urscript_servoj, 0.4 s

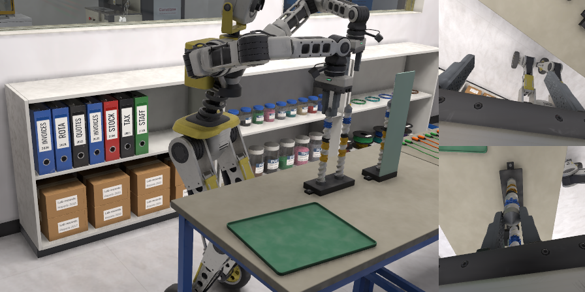R joints 110 24 -100 89 -72 89 165, 462 -76 276, 0 0 -100, -98 20 0, 25. L joints -19 126 29 109 124 -84 32, 378 317 332, 0 0 -100, 0 -100 0, 110. Torso joints 398. Base. Camera 1030 -1572 741, -51 78 -36, 83 56 4
servoj([1.9171, 0.4169, -1.7421, 1.5486, -1.2523, 1.5511, 2.8785]) # right
rq_move(198) # right
servoj([-0.3300, 2.2042, 0.4999, 1.9032, 2.1638, -1.4645, 0.5637]) # left
rq_move(0) # left
set_torso([0.398])
set_base([0.000, 0.000, 0.0000])

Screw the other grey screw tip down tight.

servoj([1.9162, 0.4140, -1.7418, 1.5436, -1.2525, 1.5516, 2.8766]) # right
rq_move(175) # right
set_base([0.000, 0.000, -0.0001])
